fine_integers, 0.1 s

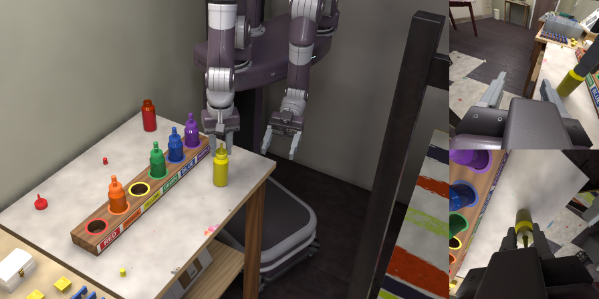R 259 -387 114, 0 0 -100, 47 88 0, 32. L 347 -252 96, 52 -82 -26, -84 -54 0, 68. Base. Camera 1146 -1083 997, -61 49 -62, 63 78 0
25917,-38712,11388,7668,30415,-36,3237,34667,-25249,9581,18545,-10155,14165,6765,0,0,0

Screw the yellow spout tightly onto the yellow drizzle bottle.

25790,-38613,10997,7794,30482,-77,29,34692,-25285,9558,18550,-10158,14160,6765,-1,7,0
